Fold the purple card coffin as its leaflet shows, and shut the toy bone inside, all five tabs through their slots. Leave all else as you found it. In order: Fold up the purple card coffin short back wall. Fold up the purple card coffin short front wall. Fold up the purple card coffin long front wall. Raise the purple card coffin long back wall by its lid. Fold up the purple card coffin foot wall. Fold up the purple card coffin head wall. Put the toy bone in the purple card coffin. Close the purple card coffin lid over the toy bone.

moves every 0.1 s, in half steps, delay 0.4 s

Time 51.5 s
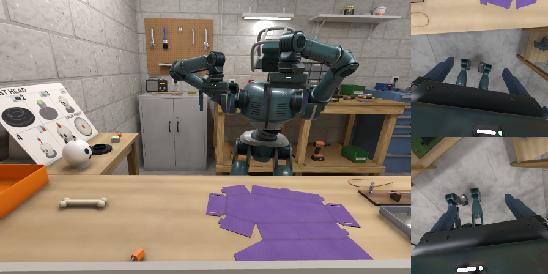C518 R510548482500600501403500526110e463505540 L566537426499600500403500525110e630495463

hold
R500496500 L500496500
R500482500e500482500 L500482500e500482500
R500466500e500464500 L500466500e500464500
R500454500e500456500 L500452500e499456501
R500450500e501456499 L500450500e497458503
R500452500e501458499 L500454500e499460501
R500458500e500460500 L500460500e500460500
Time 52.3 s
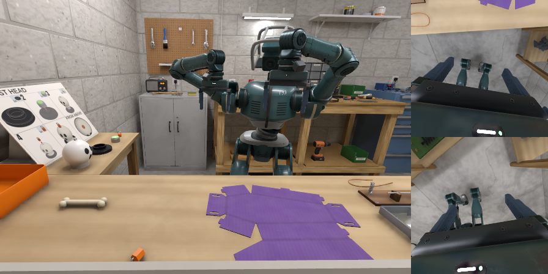C518 R510544482500600501403500526110e463501540 L566532426499600500403500525110e630491463

R500462500e500460500 L500462500e501460499
R500464500e500460500 L500464500e501460499
R500472500e497464500 L500472500e504462498
R500488500e497478500 L500486500e503478497
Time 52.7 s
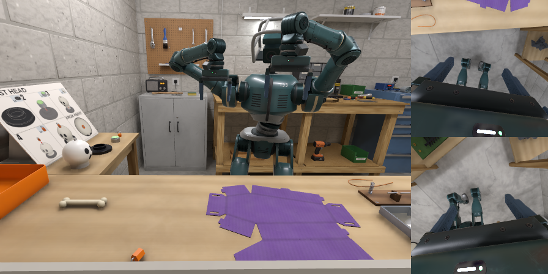C518 R510533482500600501403500526110e464491540 L566522426499600499403500525110e630482463

R500498500
hold
hold
hold
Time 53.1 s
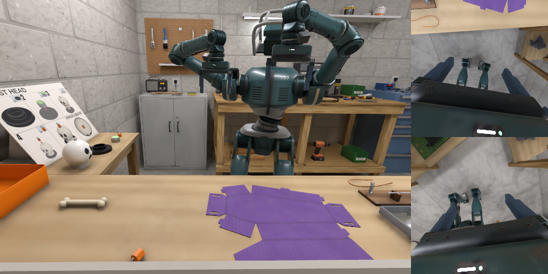C518 R510527482500600501403500526110e463484540 L566516426499600499403500525110e630474463

hold
L500500500 B505500501
B515501502
B528501504
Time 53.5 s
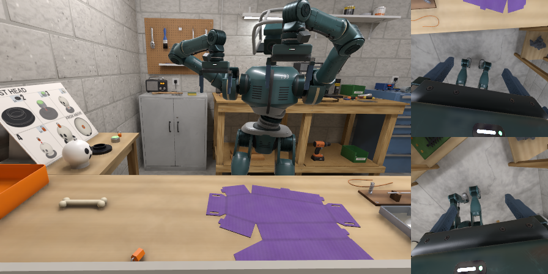C518 R510527483500600501403500526110e463484540 L566516426499600500403500525110e630475463

B539502506
B548502508
B555503509
B560503510
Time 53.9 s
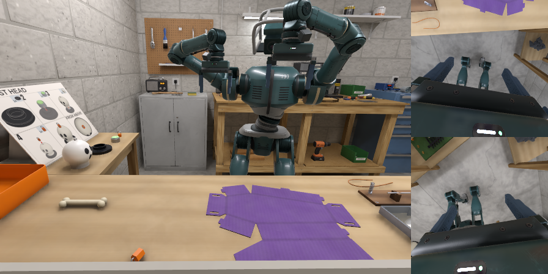C518 R509527476500600500403500525110e462484533 L566516420499600499403500524110e630475457

B564504510
B564503510
B563503510
B559503510
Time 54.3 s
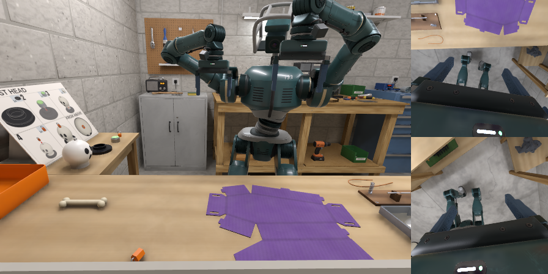C518 R506527451500600500403500522110e458484507 L565516396499600499402500522110e628475435

B554503509
B546503508
B538502506
B527501504
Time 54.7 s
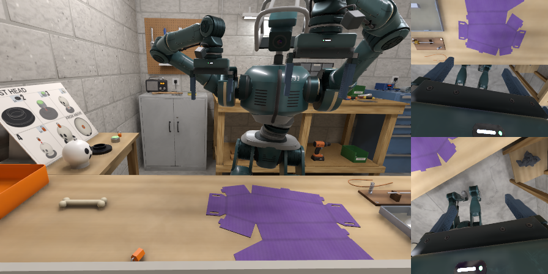C518 R504527421500600501402500519110e454484475 L564516368500600500402500519110e626475409

B515500502
hold
hold
hold
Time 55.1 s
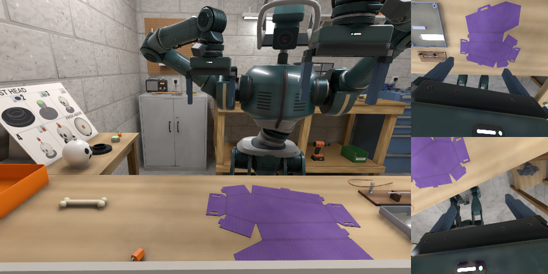C518 R503527403500600501402500518110e453484459 L564516351499600500401500517110e625475395

hold
hold
hold
R508522469500524500460 L504530504500500500490
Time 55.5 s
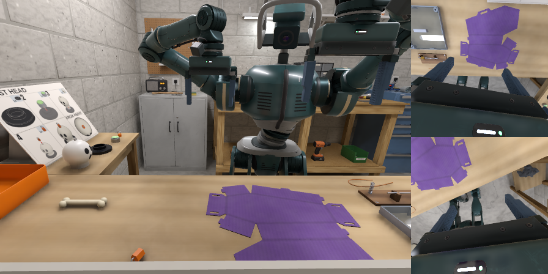C518 R503527402500600501402500517110e452484455 L564516350499600499401500517110e625475392

R515544434500546500460 L510562507500498500500
R520556417500558500460 L516582504
R520558414500562500460e536486438 L516586507500498500500
R519558416499562499460e542490435 L514588511500496500500
